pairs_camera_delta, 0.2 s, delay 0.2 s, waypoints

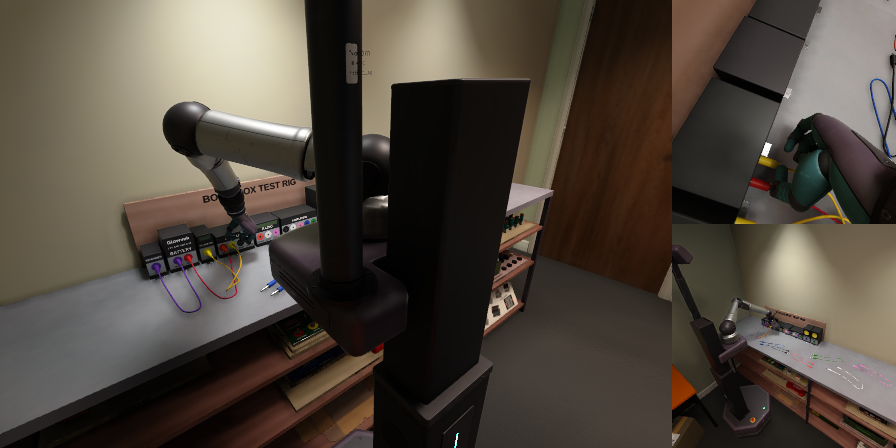R -346 64 1074, -49 80 35, 78 22 59, 10, tips 17 29 106, 18 65 107, 7 43 74, -10 40 66, -22 39 60. Base. Camera 515, -3 -92 -38

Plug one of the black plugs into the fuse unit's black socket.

position x=+53 y=-24 z=-30 rotation rx=+2.6 ry=+14.0 rz=+1.3 grip=+1 thumb thumb_x=+0 thumb_y=+0 thumb_z=+0 index index_x=+0 index_y=+0 index_z=+0 middle middle_x=+0 middle_y=+1 middle_z=-1 ring ring_x=+0 ring_y=+0 ring_z=+0 little little_x=+1 little_y=+0 little_z=+0 | base forward=+0 left=+0 turn_left=+0.0
